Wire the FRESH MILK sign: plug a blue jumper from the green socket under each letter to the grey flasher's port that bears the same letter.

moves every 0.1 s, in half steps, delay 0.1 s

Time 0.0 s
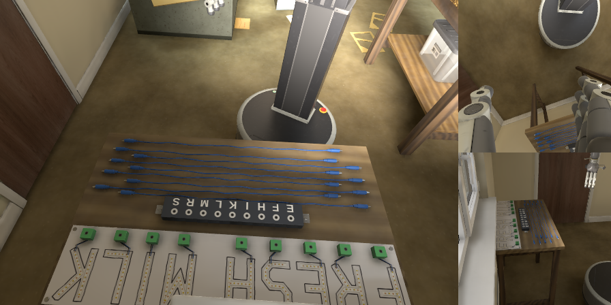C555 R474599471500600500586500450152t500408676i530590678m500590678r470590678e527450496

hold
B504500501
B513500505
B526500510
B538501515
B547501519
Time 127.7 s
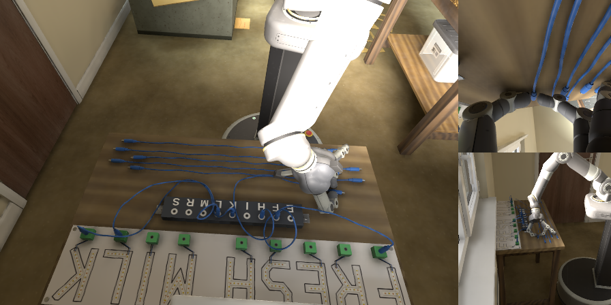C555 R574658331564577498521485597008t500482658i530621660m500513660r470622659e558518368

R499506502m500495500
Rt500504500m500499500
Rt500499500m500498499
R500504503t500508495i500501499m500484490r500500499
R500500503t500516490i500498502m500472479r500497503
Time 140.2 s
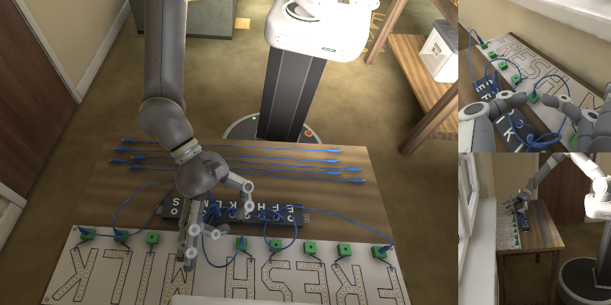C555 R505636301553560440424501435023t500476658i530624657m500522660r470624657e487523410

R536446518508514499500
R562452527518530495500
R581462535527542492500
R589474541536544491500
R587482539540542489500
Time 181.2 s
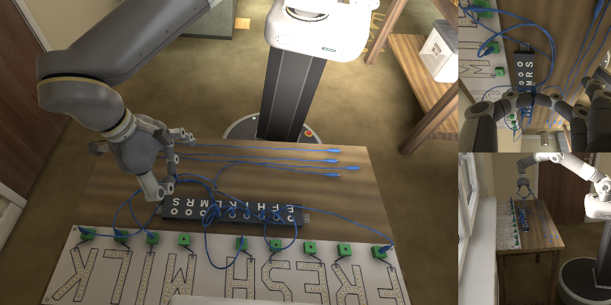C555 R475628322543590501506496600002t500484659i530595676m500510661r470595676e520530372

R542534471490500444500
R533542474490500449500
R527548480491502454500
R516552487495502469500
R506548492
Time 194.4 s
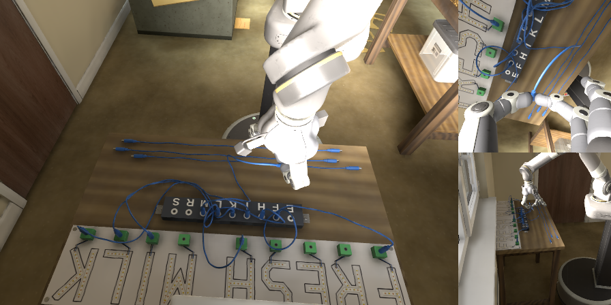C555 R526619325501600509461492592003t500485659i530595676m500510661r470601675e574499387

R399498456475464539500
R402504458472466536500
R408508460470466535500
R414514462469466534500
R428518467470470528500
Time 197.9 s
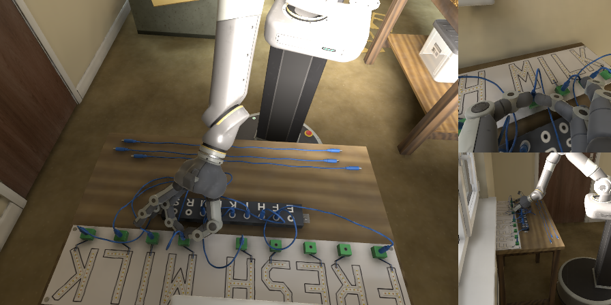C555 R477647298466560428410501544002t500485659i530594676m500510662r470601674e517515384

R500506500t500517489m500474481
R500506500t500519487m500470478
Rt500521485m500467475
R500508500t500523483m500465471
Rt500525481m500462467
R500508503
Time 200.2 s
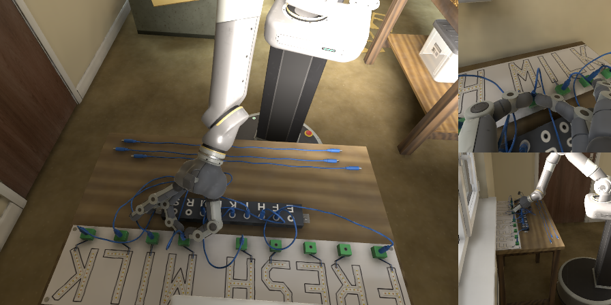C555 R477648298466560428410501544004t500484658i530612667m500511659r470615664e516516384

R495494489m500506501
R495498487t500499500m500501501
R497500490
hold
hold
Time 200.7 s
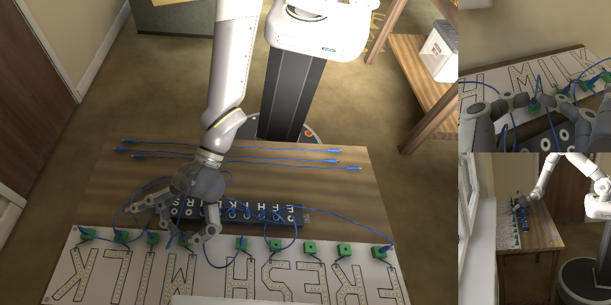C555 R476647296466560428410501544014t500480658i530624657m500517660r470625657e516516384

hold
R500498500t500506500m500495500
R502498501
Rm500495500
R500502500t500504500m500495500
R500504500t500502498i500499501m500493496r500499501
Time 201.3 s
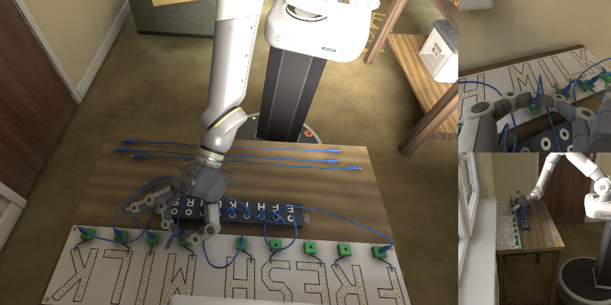C555 R476647296466560428410501544005t500485658i530624657m500513661r470625657e517515384

Rt500509493i500496504m500482488r500495504
R500506500t500517488i500493506m500472479r500493506
R500508500t500522485i500492507m500466473r500493506
R500510500i500491507m500467475r500492506
R498514499t500520487i500493505r500492506
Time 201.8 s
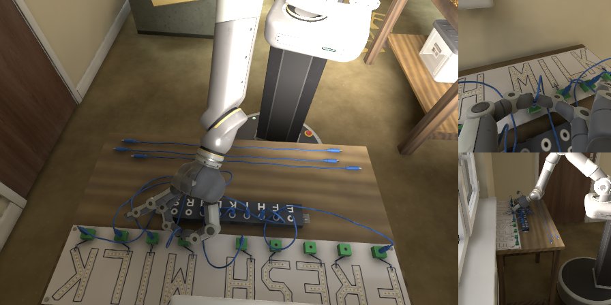C555 R476647296466560428410501544000t500487656i530616664m500510658r470618663e516516384

R500516500i500494504r500492506
R500518500i500495504r500492505
R499522502i500494504r500492505
R499522502
R499520502i500497502r500493504
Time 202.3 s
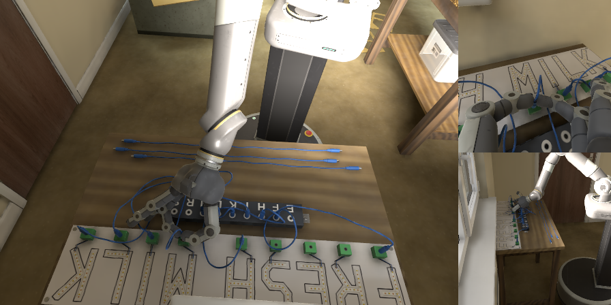C555 R476648295466560427410501544000t500487655i530607671m500510658r470606671e516517383

R500516503
hold
Rr500497502
Rr500497501
R500512503t500516490i500502498m500472480r500501499
R500506503t500505497i500509494m500487492r500512492
R500502503t500493501i500511492m500506500r500522486
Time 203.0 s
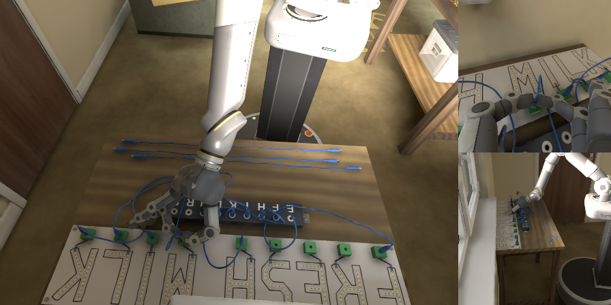C555 R476648295466560428410501544000t500487655i530606671m500510658r470599675e516517383

R500502503t500489503i500516487m500511502r500523484
R502500504t500489503m500513502r500516488
R503496507t500490502i500511491m500510502
R505488511t500493501m500504501
R509480519i500508493
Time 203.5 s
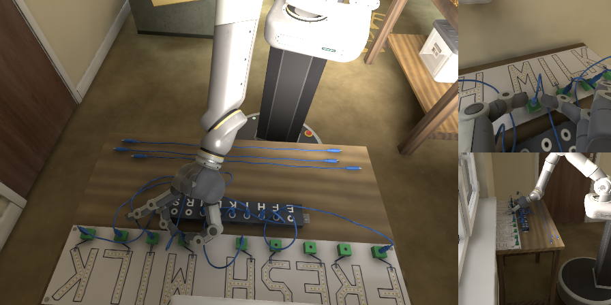C555 R476648297466560428410501544024t500475658i530620661m500523660r470624657e516516384

R513466526t500499500i500504496m500499500
R514454532t500502500i500502498
R512450528t500503500
R508454520t500503500e525460527
R496456524503508500500
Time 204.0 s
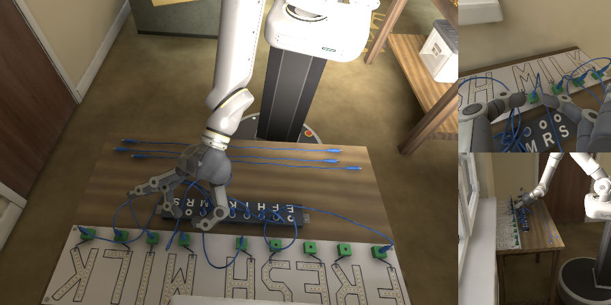C555 R479638303465560428410501544025t500474658i530625657m500522660r470625657e520507391

R478454538504518501500
R457458561507530500500
R436472584510542500500
R428486596513546499500
R423496602514550498500
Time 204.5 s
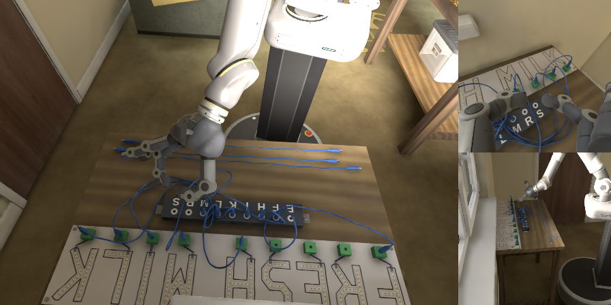C555 R468627321449564443425498566023t500476658i530625657m500522660r470625657e533495398

R421508601515554496500
R424522598515556496500
R441524576512548496500
R464516543508532499500
R480514525506520499500e542532451
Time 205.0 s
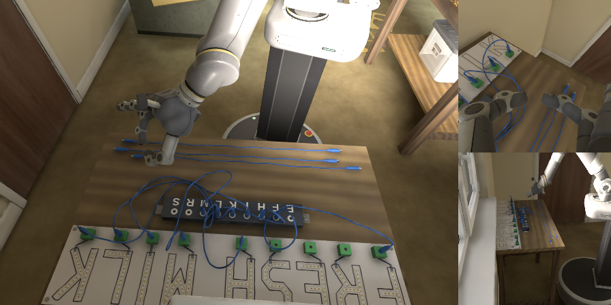C555 R449630346434572478461492592023t500476658i530625657m500522660r470625657e543499388

R485516518504516498500
R485516518504516498500
R485514518506514499500
R487514518506514499500
R486518520504516498500
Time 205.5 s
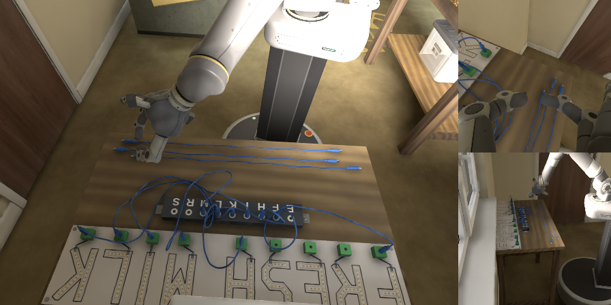C555 R445634351433574490474489596023t500476658i530625657m500522660r470625657e551506378

R485516518504514498500
R485522514504516498500
R486532512502520497500
R488540511504520498500e528602456
R486542517504520498500e505584469
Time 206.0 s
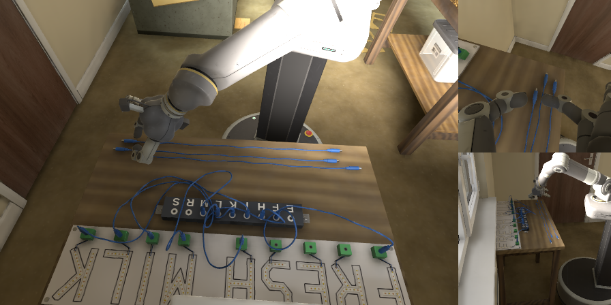C555 R442640356435576502489487599023t500476658i530625657m500522660r470625657e569533361

R488546516502518497500e496566478
R493552510e486546485
R497546505e484528491
R500524503e492508497
Re497498500
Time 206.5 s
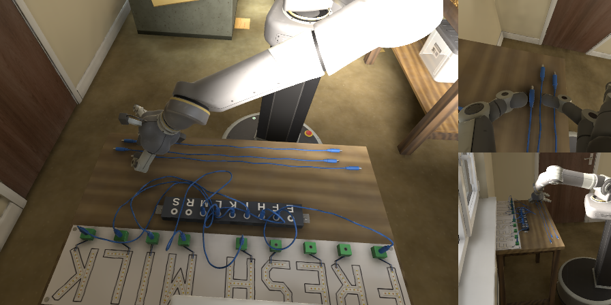C555 R439653359437577512501486599023t500476658i530625657m500522660r470625657e568549355

hold
R500500500
R500504500t500504500m500495500
R500514500
R500520500t500504500m500495500
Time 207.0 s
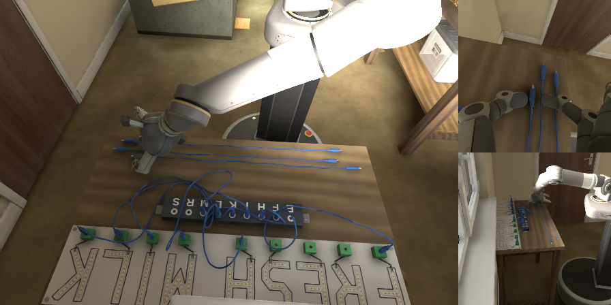C555 R439654359437577511501486599022t500476658i530625657m500521660r470625657e567549355

R500518500t500504500m500495500
R500514500m500495500
R500508500t500504500m500495500
R500506500t500504500m500495500
R501506498t500504500m500495500
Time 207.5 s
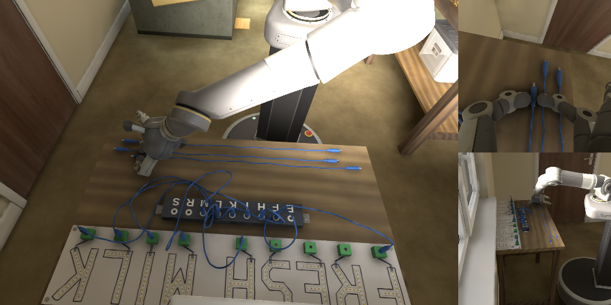C555 R439658359437577511501486599008t500482658i530625657m500513660r470625657e566551354

Rt500504500m500495500
Rt500501500m500499500
R500504503t500506496i500497503m500488493r500498502
R500502503t500514490i500493506m500475482r500494505
R500496503t500522484m500466470r500493506
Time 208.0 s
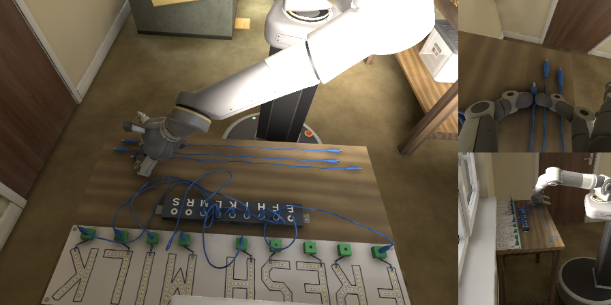C555 R439658359437577511500486599003t500484658i530625657m500511661r470625657e566551354

R502486501i500493506m500465470r500493506
R500474500t500522485i500492506m500466473r500492506
R500468500t500519487i500492506m500471479r500492506
R500466500t500516489i500492506m500475483r500492506
R500470500t500513491i500492505m500480487r500492505
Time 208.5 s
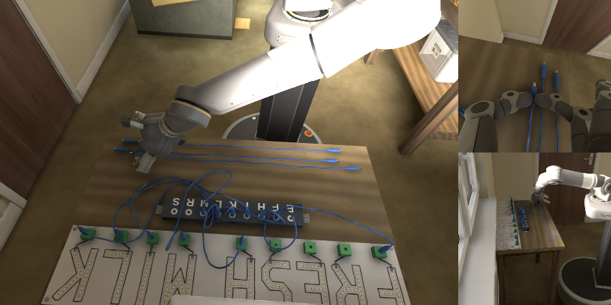C555 R440652359437577511500486599003t500484659i530612667m500510661r470612667e568548355

R499476502t500512492i500492505m500481488r500492505
Ri500496503r500496503
Ri500495503r500495503
Ri500497502r500497502
Ri500499500r500499500
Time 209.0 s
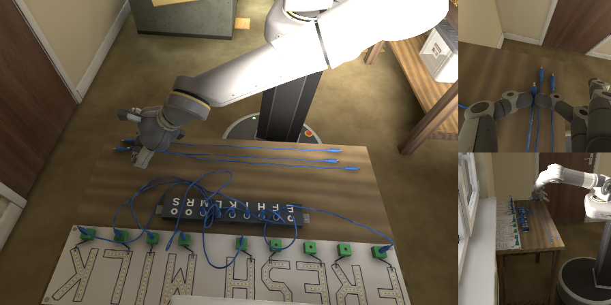C555 R439649359437577511501486599003t500484659i530604673m500510661r470604673e569546356

R502490494501500498500
R510466482501502496500i500500499r500500499
R526448470498506489500i500497501r500497501
R553438456496510478500i500495502r500495502
R577440446496512468500t500515490i500494503m500478485r500494503
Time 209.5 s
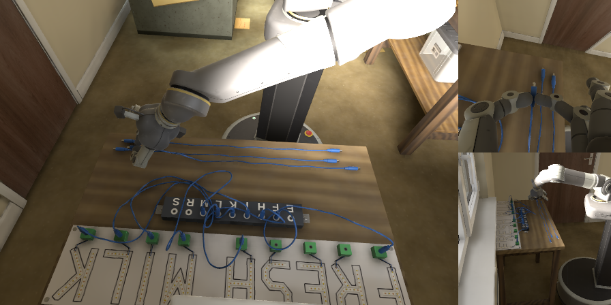C555 R442642355441579512502486599003t500484659i530602673m500510661r470602673e573545356

R596448447496514463500t500517488i500494503m500474481r500494502
R604458449495516462500t500519486i500496502m500471478r500496502
R612468449492516460500t500521485m500468475
R613478450491516457500t500523483m500466472
R614484453491516457500t500524482m500465470
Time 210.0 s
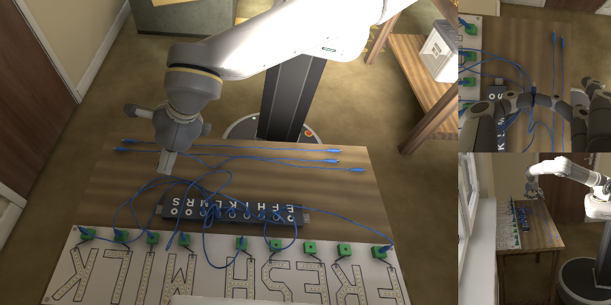C555 R473629340475596512512491599002t500484659i530595676m500510661r470595676e578529363

R615488454489516456500
R617494452487516452500
R615498454486516451500
R614504456482516449500
R612510456480516449500
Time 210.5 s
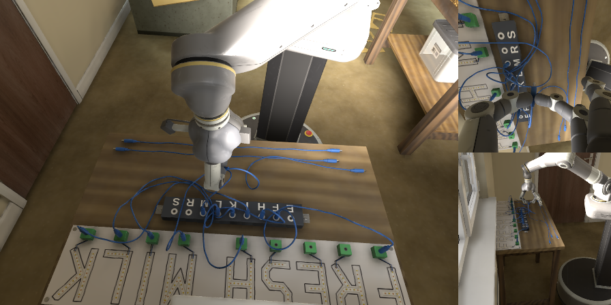C555 R502627328513599503523494597002t500484659i530595676m500510661r470595676e574521368

R602516459480518449500
R594522461478516448500
R583528465474516450500
R570534471473516452500
R554542475475514456500e441540476
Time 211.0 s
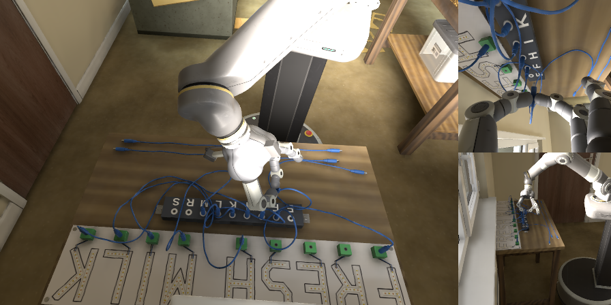C555 R533632315558578476538500593002t500484659i530595676m500510661r470595676e561519367

R538548478479510463500
R520552485488506479500
R507544493t500525481m500463469
R504524498497502498500
hold
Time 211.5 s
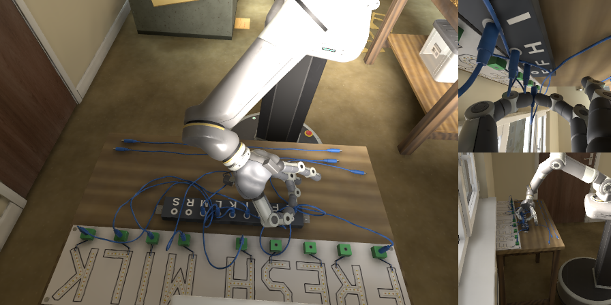C555 R540643310571560464544502590002t500484659i530595676m500510661r470595676e553530362

hold
hold
R498508499502500501500
R497514500502500504500t500523483i500497501m500466473r500498501
R499516502t500522485m500468476
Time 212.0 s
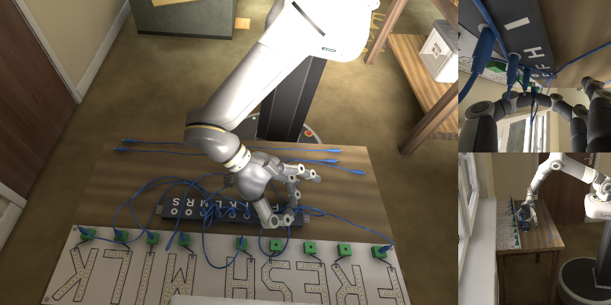C555 R540645311571561464544502590002t500484659i530595676m500510661r470595676e553530362

R502514501t500524483i500499500m500466472r500499500
R500512500t500526481m500463468
R500510500
R500508503i500501500
R499506502t500526480r500501500
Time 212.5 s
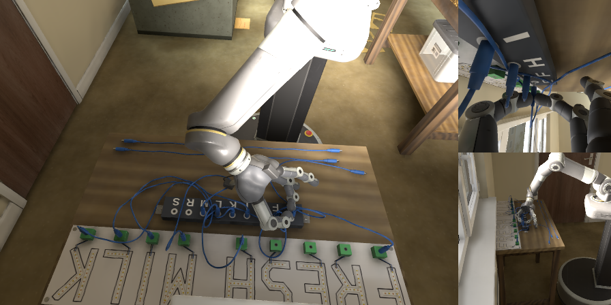C555 R540647311570561464544503590002t500485660i530593677m500510662r470593677e553532361

R500508500
hold
R499506502
R499506502
R500506500
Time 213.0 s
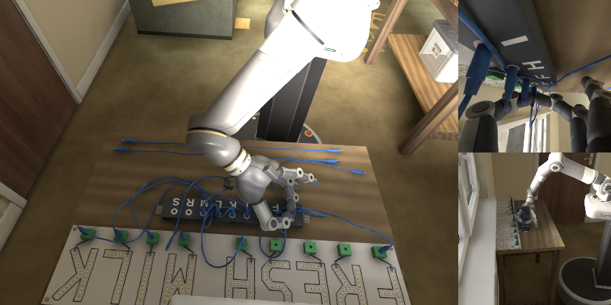C555 R540648311570561464544503590002t500484660i530594677m500510662r470594677e553532361

R500508500
hold
R499508502
hold
hold
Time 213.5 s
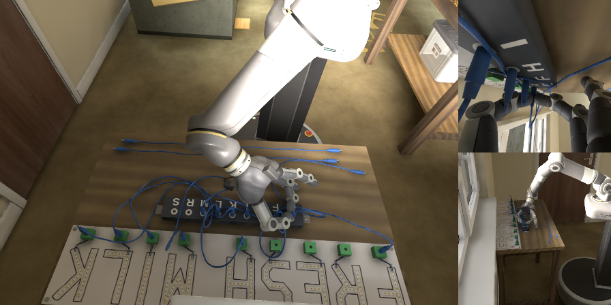C555 R540649311570561464544503590002t500484660i530594677m500510661r470594677e553533361

hold
hold
R500504500
R500500500t500522484i500506497m500469475r500506497
Rt500510492i500517491m500487489r500517491
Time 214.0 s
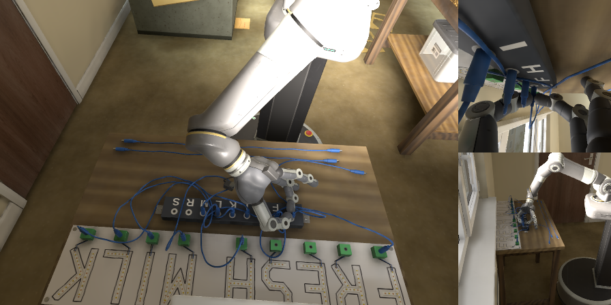C555 R540649311570561464544503590002t500484660i530594677m500510662r470595677e553533361

R500496500t500498497i500521488m500504497r500521488
R503492500t500496498i500524484m500508498r500524484
R504486498t500495498i500514489m500509499r500516487
R506490495i500510492m500507501
R510498492t500497499m500502501
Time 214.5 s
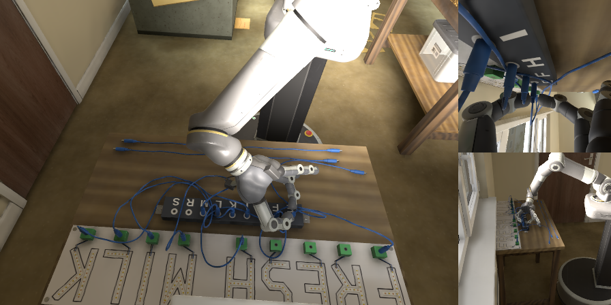C555 R541647310570561464544503590013t500481658i530621661m500517659r470622659e553532361

Rt500499500
R504500498t500501500
Ri500502498
Ri500502498
Rt500504500m500496500
R500498500t500505500i500502498m500495500
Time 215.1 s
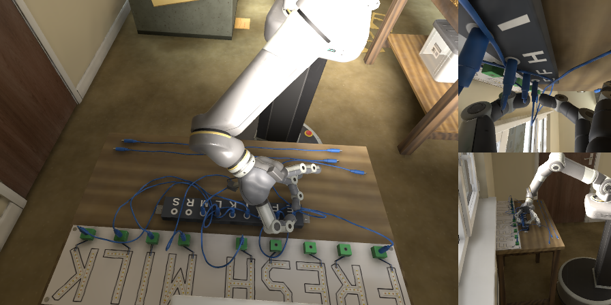C555 R542647309570561464544503590013t500481657i530623659m500517660r470624657e555531361

Rm500495500
R500500500t500504500m500495500
R500504500t500499500m500495500
R500504500t500502499i500502498m500494497r500499501
R500504500t500512493i500499500m500480487r500497503
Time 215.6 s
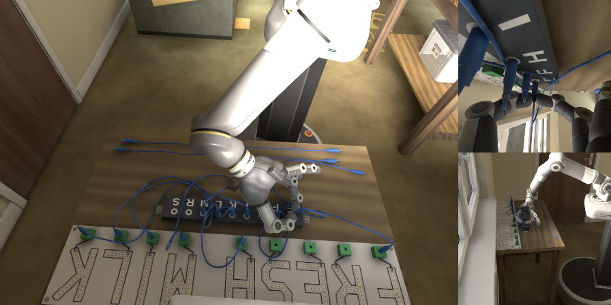C555 R542647309570561464544503590004t500484658i530622660m500511660r470624657e555532361

R500508500t500521486i500496503m500470476r500495505
R500510500t500522485i500493505m500466473r500492506
R497512500t500522485i500494505m500466472r500492506
R497512500i500496503r500492506
R496514502i500498501r500492505
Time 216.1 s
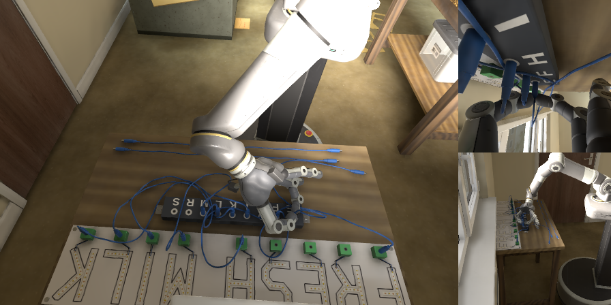C555 R543648309570561464544503590001t500486657i530610669m500511659r470616664e554532361

R496516502r500492505
R497520500i500498501m500465473r500492505
R497522500i500495503r500492505
Ri500494503r500492504
R498522503i500495503r500492504
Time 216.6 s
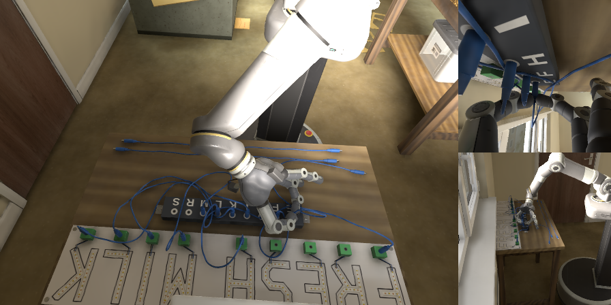C555 R543648309570561463544503590001t500487656i530605672m500511659r470603672e554533360

Ri500496502r500493504
Ri500495502
Ri500497501m500466474r500497502
R496514502t500514491i500505497m500475482r500506497
R496506502t500500498i500516490m500494495r500517490
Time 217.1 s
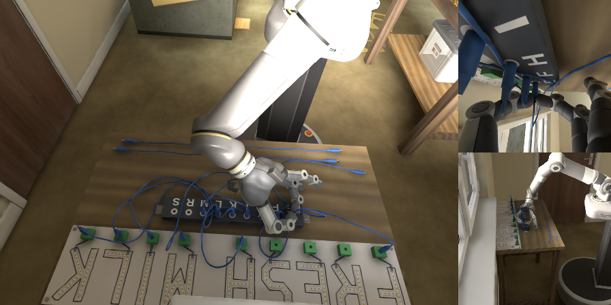C555 R543648309570561463544503590001t500487656i530599674m500511659r470596676e554533361

R497504500t500490502i500520486m500509500r500522486
R497502500t500489502i500516489m500512501r500520487
R496498502t500489503i500512491m500513502r500515489
R493492503t500494501m500507501
R485484507t500498500i500504497m500501500
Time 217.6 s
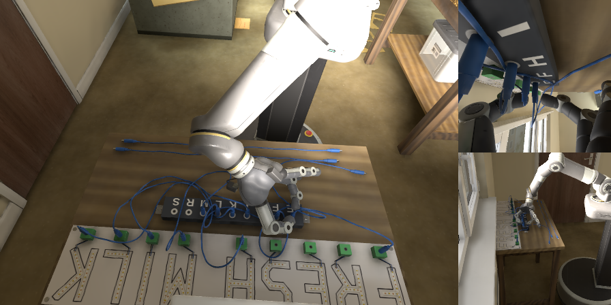C555 R542648309570561464544502590023t500476658i530622659m500522660r470623659e554532361

R478476511
R472462515t500501500e490480510
R471452516m500499500
R476452513
R486454510
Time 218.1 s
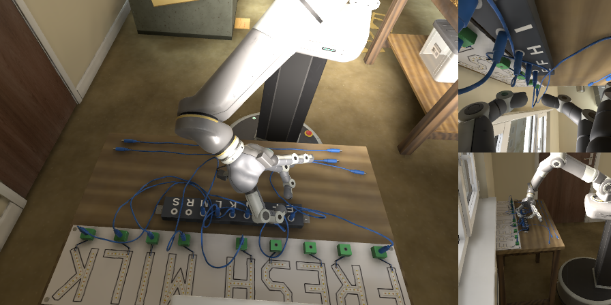C555 R535637313570561463544503590023t500476658i530625657m500522660r470625657e551525365

R515456518504496501500
R546456528506494502500
R579466541508492503500
R602478553509490504500
R612490559511488505500
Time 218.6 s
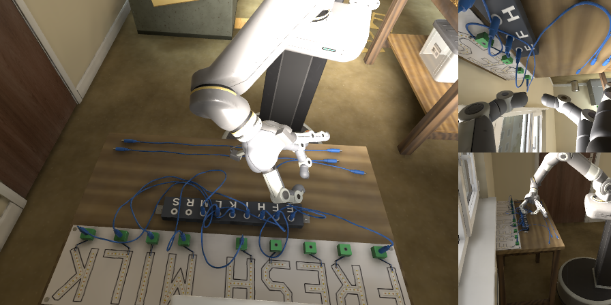C555 R550627323570565471540499592022t500476658i530625657m500522660r470625657e564511373

R616502562511488508500
R614514561511486508500e586474538
R611524561513486506500
R606540558514484508500
R598556552515484510500
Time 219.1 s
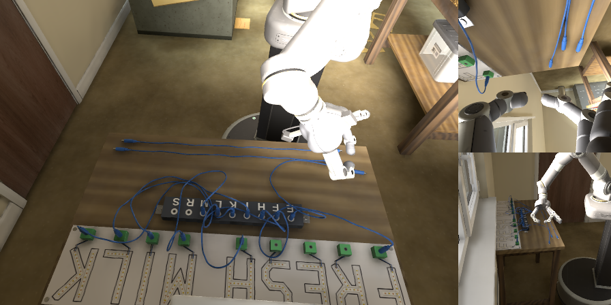C555 R579631338568572485530492595022t500476658i530625657m500522660r470625657e582505382

R576576539513484509500
R549588525510488507500
R521580512505494503500
R507558505
R500530503
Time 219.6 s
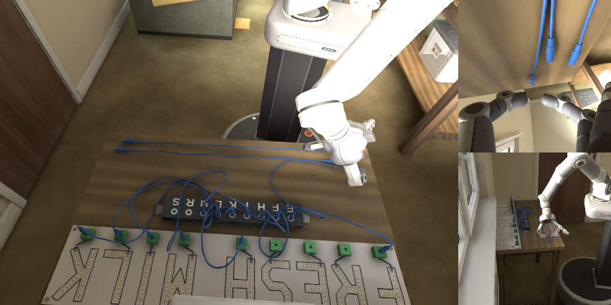C555 R594653346564577499520485597022t500476658i530625657m500522660r470625657e596518376

hold
hold
hold
hold
hold
R498510499t500505500m500495500e511514495
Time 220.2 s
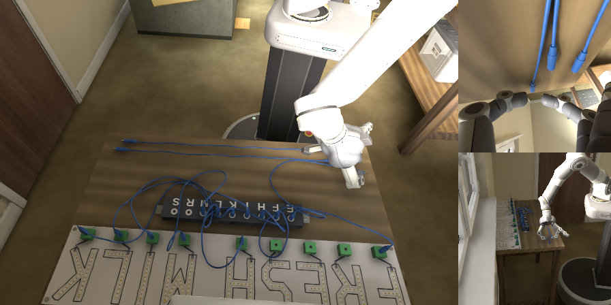C555 R594654346564577498520485597022t500476658i530625657m500522660r470625657e597518376

R500520497e510522490
R501522498m500495500e504520488
R500516500t500504500m500495500e501512491
R500510500t500503500m500495500e501506496
R500506500t500503500m500495500e501504498
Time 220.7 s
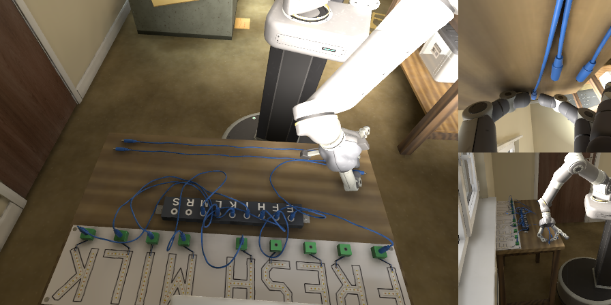C555 R594658346564577498520485597009t500482658i530625657m500515660r470625657e598523374

R499506502t500504500m500495500e501502498
Rt500504500m500495500e502506497
R500506503502500501500m500495500
R500506503t500502498m500493496r500499500
R500504503t500511493i500496503m500479486r500496503
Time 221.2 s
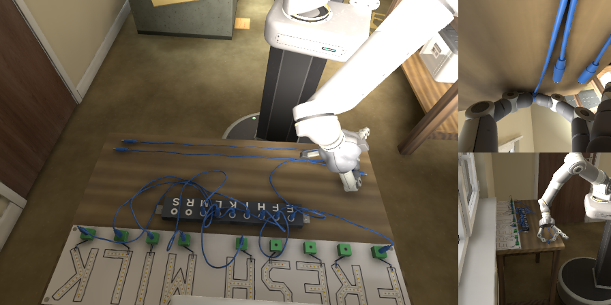C555 R594658346564577498521485597003t500485658i530625657m500512661r470625657e598523373

R500500503t500519487i500493506m500468474r500493506
R500490503t500521485i500492506m500466470r500492506
R500478503t500523484i500492506m500464470r500492506
R499470502t500521486i500492506m500468475r500492506
R500466500t500518488i500492505m500472479r500492505
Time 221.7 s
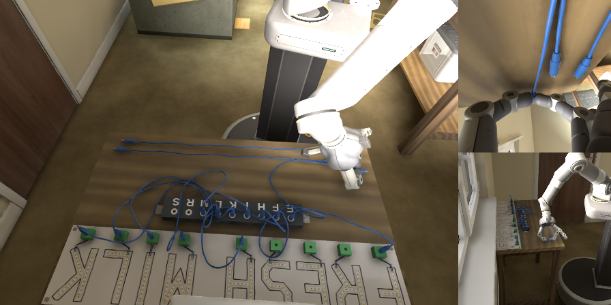C555 R594654346564577498521485597003t500485658i530614665m500511661r470614665e598520376

R500468500t500515490i500492505m500476483r500492505
R500472500t500512493i500492505m500481488r500492505
R500484500i500492505r500492505
Ri500492505r500492505
Ri500491504m500481487r500491504
